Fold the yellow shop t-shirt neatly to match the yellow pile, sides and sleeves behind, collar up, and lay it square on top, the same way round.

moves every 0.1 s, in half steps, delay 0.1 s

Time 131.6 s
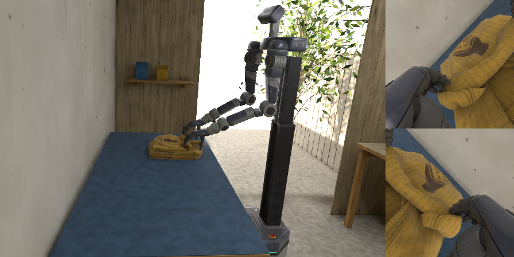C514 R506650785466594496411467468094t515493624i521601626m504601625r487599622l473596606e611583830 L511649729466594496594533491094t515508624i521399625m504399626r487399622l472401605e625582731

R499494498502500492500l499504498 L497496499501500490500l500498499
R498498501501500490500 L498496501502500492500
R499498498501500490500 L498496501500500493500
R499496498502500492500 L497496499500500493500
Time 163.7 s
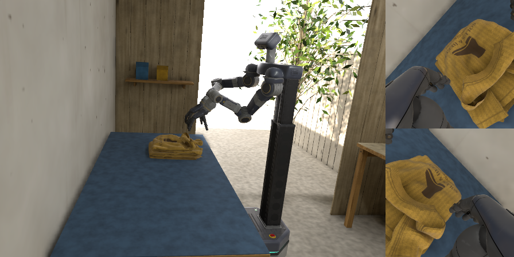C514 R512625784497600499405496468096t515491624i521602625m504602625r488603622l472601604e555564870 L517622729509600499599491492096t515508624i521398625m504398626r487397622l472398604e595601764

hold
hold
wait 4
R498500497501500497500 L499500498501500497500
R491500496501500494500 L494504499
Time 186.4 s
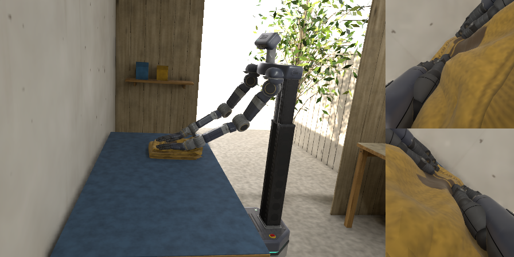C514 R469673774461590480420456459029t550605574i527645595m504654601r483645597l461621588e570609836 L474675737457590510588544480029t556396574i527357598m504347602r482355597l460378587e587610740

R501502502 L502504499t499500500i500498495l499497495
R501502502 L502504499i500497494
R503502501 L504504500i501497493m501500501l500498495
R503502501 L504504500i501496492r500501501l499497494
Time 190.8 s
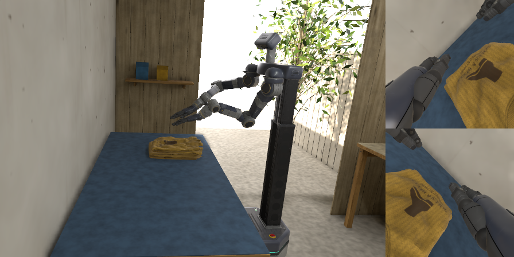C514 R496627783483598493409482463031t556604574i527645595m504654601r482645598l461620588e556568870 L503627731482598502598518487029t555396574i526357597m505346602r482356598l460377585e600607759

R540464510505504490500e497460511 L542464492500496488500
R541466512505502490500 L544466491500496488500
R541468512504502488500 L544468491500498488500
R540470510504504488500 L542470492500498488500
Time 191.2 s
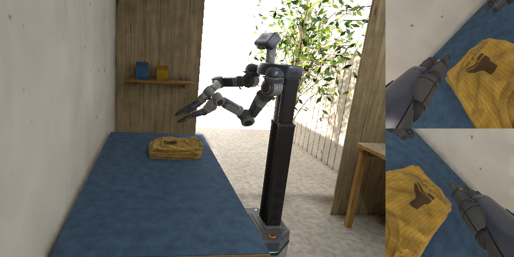C514 R505619786491600497407490464031t556604574i527645595m504654601r482645598l461620588e556560873 L512619729490599501599510490029t555396574i526357597m505346602r482356598l460377585e600606761

R537474510504504491500 L537474491498498489500e487486513
R530478507505502492500 L531480492499498491500
R522484505503502493500 L525486494500498493500
R515488502 L516490495
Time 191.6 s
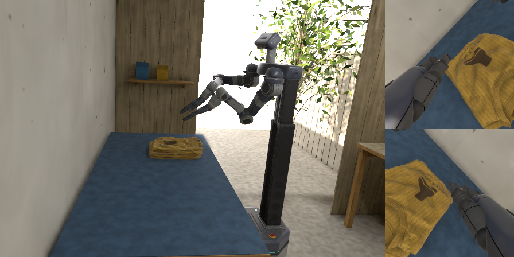C514 R513613789498600500406498467031t556604574i527645595m504654601r482645598l461620588e557555875 L521613728498600500600502491029t555396574i526357597m505346602r482356598l460377585e598603763

R507494500501500497500 L508496497499500498500
hold
hold
R503500498
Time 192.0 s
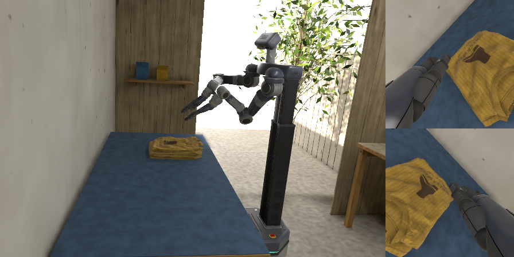C514 R515612789501600500406501467031t556604574i527645595m504654601r482645598l461620588e557554875 L523612727500600500600500492029t555396574i526357597m505346602r482356598l460377585e597603763

hold
hold
R503500498 L503500498
hold
R502500496
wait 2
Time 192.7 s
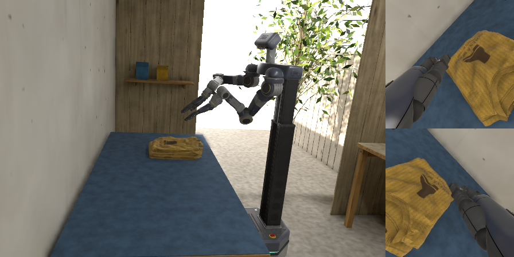C514 R515612789501600500406501467031t556604574i527645595m504654601r482645598l461620588e557554875 L523612727500600499600500492029t555396574i526357597m505346602r482356598l460377585e597603763

hold
Lt507505502i500503504m500502501
Lt522527517i498511512m500510509r501504504l500501501
Lt518556535i496525522m500525518r502512512l503505506
Lt488581545i496526520m499532517r504521516l506509510
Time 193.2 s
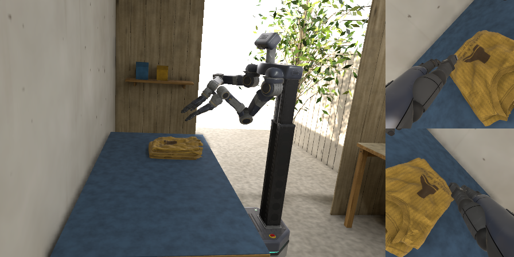C514 R515612789501600500406501467031t556604574i527645595m504654601r482645598l461620588e557554875 L523612727500600499600500492037t571411584i525364605m505353608r483358601l460378586e597603763

Lt442589533i497525515m499535513r504525516l509514514
Lt447557516m500522506l508511509
Lt464532500i499507503r501516507l504506505
Lt486512497l502502502
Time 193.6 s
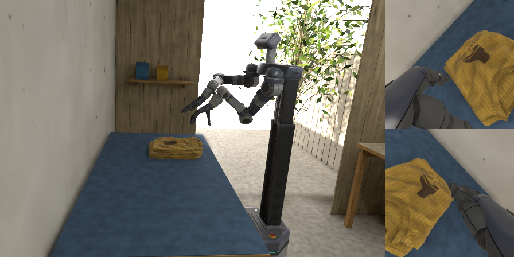C514 R515612789501600500406501467031t556604574i527645595m504654601r482645598l461620588e557554875 L523612727500600499600500492095t524503626i521394624m504392625r487385619l470392599e597603763

Ri500498502 Lm500501500l502503502
Rt507495502i499495506m500498502 Ll502503502
Rt521473517i498486515m500490510r501496504
Rt518444535i496475521m500479517r502486512l502499502
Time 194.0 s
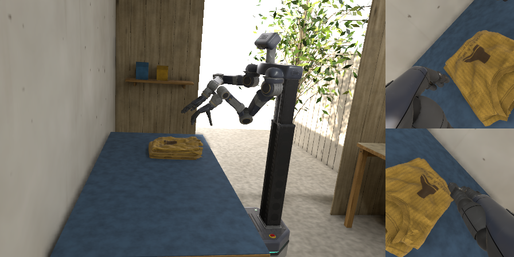C514 R515612789501600500406501467031t560601576i526642599m504652603r483644598l461620588e557554875 L523612727500600500600500492096t515512623i521394624m504394625r487393622l472395602e597603763

Rt488419545i495468522m500465519r504475518l506493508
Rt443411533m499466513r504471517l509490509
Rt448439515i498487506m499477506l508488510
Rt464468500m500489502r501487505l505492506
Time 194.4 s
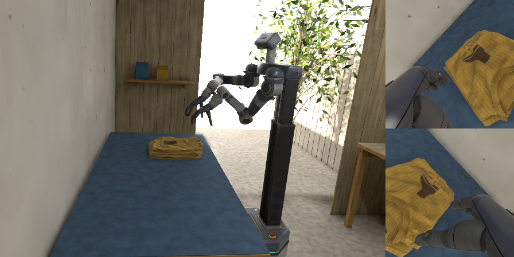C514 R515612789501600500406501467088t540508626i521609623m504613624r487615618l468612597e557554875 L523612727500600500600500492096t515512623i521394624m504394625r487393622l472395602e597603763

Rt485488497i500498501
Rl501497502 L503500498
R507496500499500503500 L508496497
R514494503l501499501 L514494496501500502500
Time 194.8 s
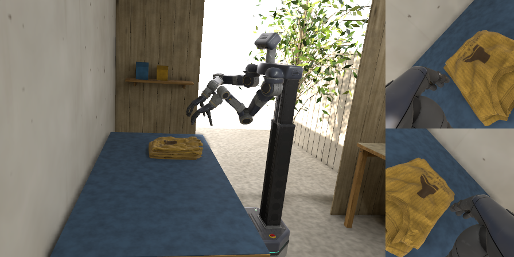C514 R515612789500600500406500467096t515488623i521606624m504606625r487607621l471605602e557554875 L523612727500600500600500492096t515512623i521394624m504394625r487393622l472395602e597603763

R523490507499498503500e511494510 L523490495500502504500
R530486510499498506500e517488520 L530486495502502506500
R536482513498498508500 L538482493502502506500
R539480513496498509500 L542480492500502507500
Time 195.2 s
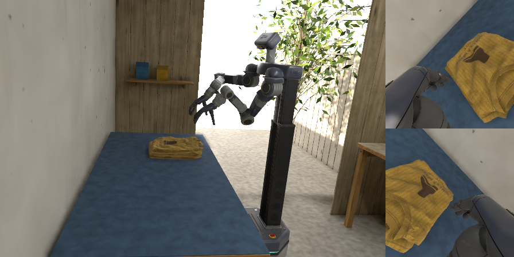C514 R520610791497600499406496466096t515488623i521606624m504606625r487607621l472604602e560553878 L528610726496600500600504491096t515512623i521394624m504394625r487393622l472395602e600604763

R542478514496498509500 L545480493501502509500
R543478516497498507500 L545480493503502508500
R539482513497498507500 L541482493503502508500e513504501
R532484510497498507500 L535486495502502506500e511502503
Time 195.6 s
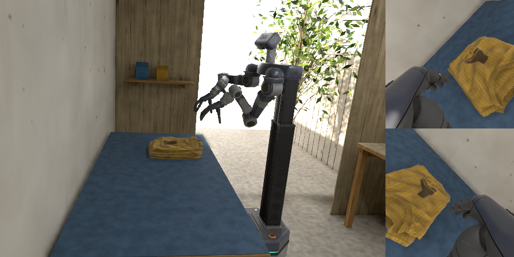C514 R528605795490599496407489465096t515488623i521606624m504606625r487607621l472604602e567553884 L537605725490599501599510490096t515512623i521394624m504394625r487393622l472395602e605607761

R526488507499500506500 L526488496500502504500
R518492505 L518492495
R511496503 L511496495
L505498497500500500500
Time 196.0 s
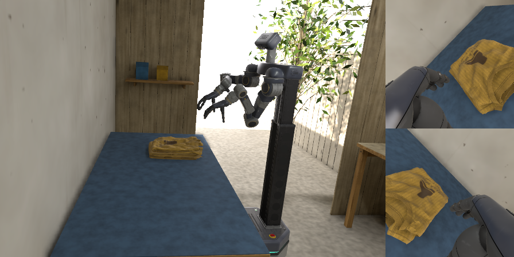C514 R533603797487599495408486465096t515488623i521606624m504606625r487607621l472604602e572553887 L542603725487599502598514488096t515512623i521394624m504394625r487393622l472395602e607608762

hold
hold
hold
hold
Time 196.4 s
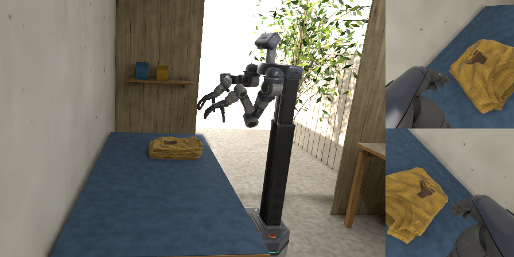C514 R533603797487599495408486465096t515488623i521606624m504606625r487607621l472604602e572553887 L542603724487599502598513488096t515512623i521394624m504394625r487393622l472395602e607608761

hold
hold
hold
hold
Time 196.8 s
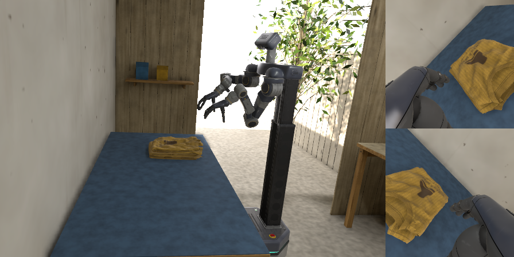C514 R533603797487599495408486465096t515488623i521606624m504606625r487607621l472604602e572553887 L542603724487599502598513488096t515512623i521394624m504394625r487393622l472395602e607608761

done
